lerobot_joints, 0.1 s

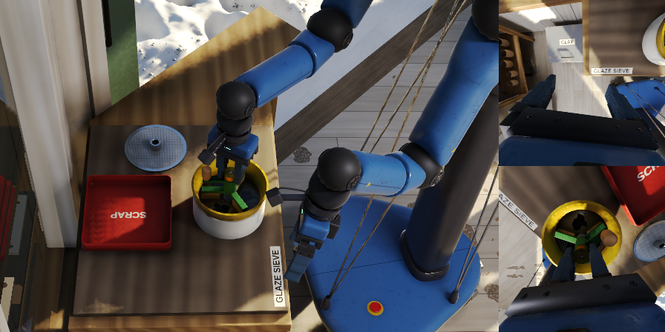R joints -38 41 61 0 -102 167, 540 141 145, 0 0 -100, 77 -63 0, 30. L joints 27 12 119 2 -114 131, 477 411 213, 27 11 -96, -37 -91 -21, 94. Torso joints 769. Camera 831 1218 1507, -19 -61 -77, -97 23 6
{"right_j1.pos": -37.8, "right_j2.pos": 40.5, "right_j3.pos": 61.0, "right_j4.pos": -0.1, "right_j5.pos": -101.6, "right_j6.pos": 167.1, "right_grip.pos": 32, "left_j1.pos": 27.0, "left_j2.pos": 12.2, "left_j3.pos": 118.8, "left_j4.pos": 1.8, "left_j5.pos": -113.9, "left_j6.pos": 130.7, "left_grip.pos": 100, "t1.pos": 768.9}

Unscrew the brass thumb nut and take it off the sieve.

{"right_j1.pos": -37.8, "right_j2.pos": 40.5, "right_j3.pos": 60.7, "right_j4.pos": -0.1, "right_j5.pos": -101.1, "right_j6.pos": 161.2, "right_grip.pos": 0, "left_j1.pos": 27.0, "left_j2.pos": 12.2, "left_j3.pos": 118.7, "left_j4.pos": 1.8, "left_j5.pos": -113.9, "left_j6.pos": 130.7, "left_grip.pos": 100, "t1.pos": 768.8}
